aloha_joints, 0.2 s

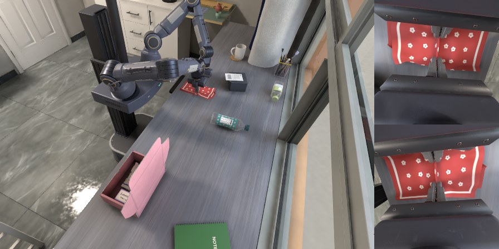R joints -9 72 43 91 -67 53 -7, 412 140 15, 0 21 -98, 100 -1 0, 2. L joints 35 41 33 114 -49 40 -58, 414 210 15, 0 -21 -98, -100 1 -1, 3. Torso joints 476. Base. Camera 759 -885 891, -24 62 -75, 91 40 4
[0.613, 0.709, 0.583, 1.986, -0.855, 0.699, -1.020, 0.02, -0.161, 1.256, 0.748, 1.581, -1.166, 0.932, -0.114, 0.02, 0.476, 0.000, 0.000, 0.000]

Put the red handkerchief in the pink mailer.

[0.616, 0.696, 0.593, 1.990, -0.842, 0.709, -1.024, 0.05, -0.162, 1.245, 0.753, 1.585, -1.156, 0.943, -0.117, 0.00, 0.476, 0.000, 0.000, 0.000]
